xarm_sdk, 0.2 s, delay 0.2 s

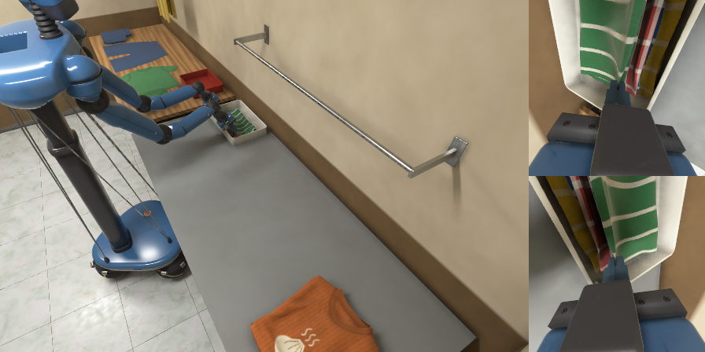R 716 -50 66, 53 -1 -85, 85 -2 53, 3. L 722 183 70, 53 -1 -85, -85 3 -53, 3. Base. Camera 142 -1434 1133, 35 63 -70, 87 -49 -1
right.set_servo_cartesian([715.8, -49.9, 65.7, 148.1, 0.0, 88.5])
right.set_gripper_position(26)
left.set_servo_cartesian([722.3, 183.2, 70.1, -148.2, 0.1, -91.9])
left.set_gripper_position(25)
base.move(0.0, 0.0, 0.0)

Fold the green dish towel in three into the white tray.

right.set_servo_cartesian([711.2, -50.9, 61.4, 148.2, 0.0, 88.5])
right.set_gripper_position(39)
left.set_servo_cartesian([718.3, 183.1, 66.7, -148.3, 0.1, -91.9])
left.set_gripper_position(38)
base.move(0.0, 0.1, 0.0)
